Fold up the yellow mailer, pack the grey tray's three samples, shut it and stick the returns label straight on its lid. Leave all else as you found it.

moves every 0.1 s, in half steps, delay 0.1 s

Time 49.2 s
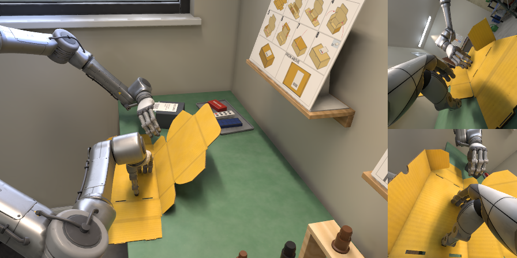C530 R460668453501600502509498600091t510497634i525604636m507604636r489605631e450612339 L469659510548572450511552585056t513485634i525413635m507413635r489412631e378591552

L506496450502500500500
L483476455
Rt501509501m499501500 L464464463e469466529
Rt501510501 L451460465
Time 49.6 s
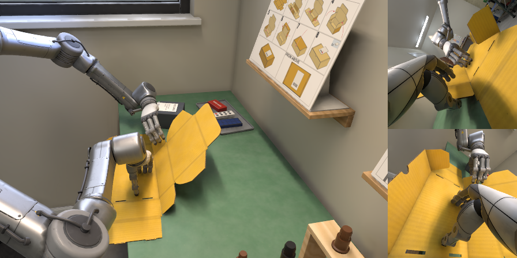C530 R460668453501600502509498600091t510497634i525604636m507605635r489605631e450612340 L471660501548573450511551585058t512487634i525413635m507413635r489412631e380592550

L454462458
L467468446t500497500
L489474435498500500500
Rm499500502 L509482433
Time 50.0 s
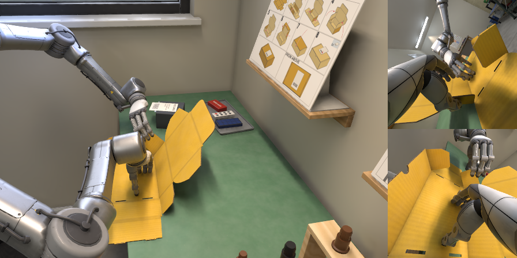C530 R460669453501600501509499600091t510498634i525604636m507605635r489605631e450612340 L463653494548573451511550586058t512487634i525413635m507413635r489412631e372585556

L528496434t501496499
Rm499499502 L536506441
L527508462
hold
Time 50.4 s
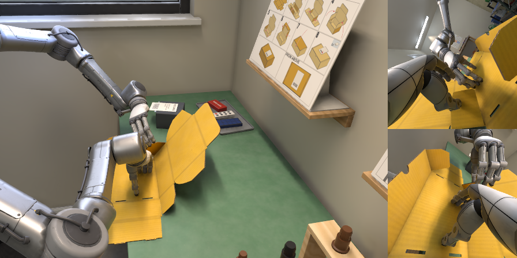C530 R460669453501600501509499600091t510498634i525604636m507605635r489605631e450612340 L467651479548572450511551585056t513485634i525413635m507413635r489412631e377588553

hold
hold
Lt500500501
L496496499t500501501
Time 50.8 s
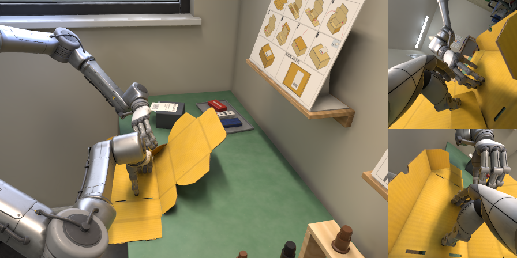C530 R460669453501600502509498600091t510498634i525604636m507605635r489605631e450612340 L468651478548572450511551585054t513484633i525413635m507413635r489412631e378588552

L471470501
L446446509499498504500t500501500
Rm499499502 L443448523496490511500
Rt502510502 L454466535491482519500
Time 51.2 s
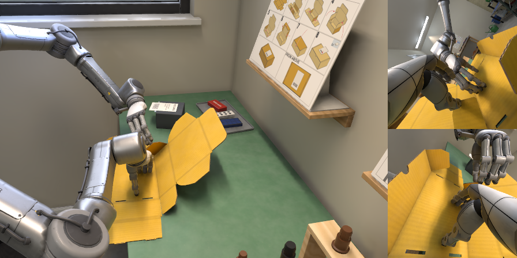C530 R460669453500600502509498600091t510498634i525604636m507605635r489605631e450612340 L464647478548572451511551585056t513485634i525413635m507413635r489412631e373584556

L464482545488478522500
L469488550488476524500e452472520
Rm499499501 L471490550487476526500
L472488548487476526500
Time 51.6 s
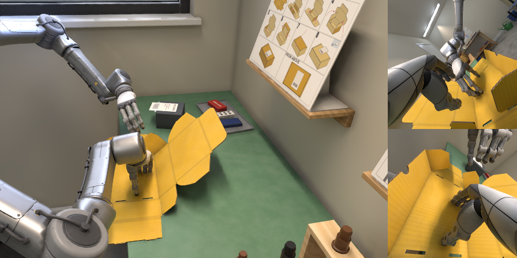C530 R460668453501600502509498600090t510498634i525604636m506604636r489605631e450612340 L453641487544576453489557582056t513485634i525413635m507413635r489412631e361578562

L470490548489476527500
L469490550490476525500
L469496550490476523500
L468502547491478519500
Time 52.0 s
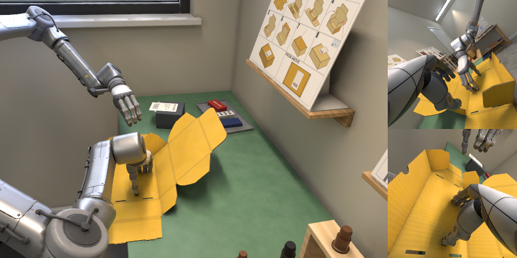C530 R460668453501600502509498600090t510498634i525604636m506604636r489605631e450612340 L447639498537580454464559573056t513485634i525413635m507413635r489412631e351571565

Rt502510501 L464516545494480511500
L460528544499482506500
L458536544500482502500
L458536544500482500500
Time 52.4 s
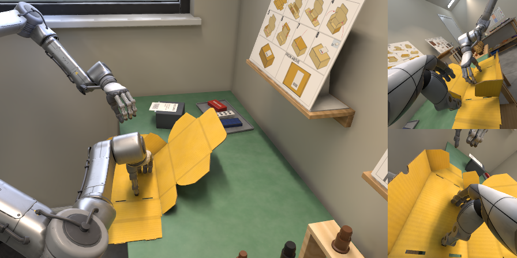C530 R460668453501600502509498600090t510498634i525604636m506604636r489605631e450612340 L439642508536582455448558563056t513485634i525413635m507413635r489412631e340569567

L458538544500482500500
Rm499499500 L458538544502482500500
L461540540502484500500
L468544535500486500500
